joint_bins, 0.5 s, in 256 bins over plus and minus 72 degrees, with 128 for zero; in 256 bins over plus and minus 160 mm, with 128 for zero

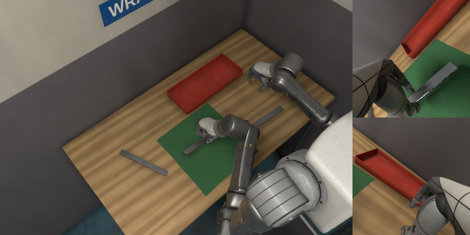R joints 11 10 -22 119 2 -89 20, 560 -168 133, 0 0 -100, 99 15 0, 25, tips 14 22 134, 17 79 135, 7 47 80, -11 44 72. L joints 4 6 -40 107 -28 -89 43, 496 124 46, -3 21 -98, -99 -14 0, 9, tips 16 -33 134, 17 -67 135, 7 -48 67, -11 -46 60. Torso joints 845. Base. Camera -31 541 1269, 47 -25 -85, -51 -86 -3

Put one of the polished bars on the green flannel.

128 128 128 128 128 128 128 62 128 128 128 128 128 128 128 128 128 128 128 128 129 131 125 125 130 130 133 0 128 128 128 128 128 128 128 128 128 128 128 128 128 128 128 128
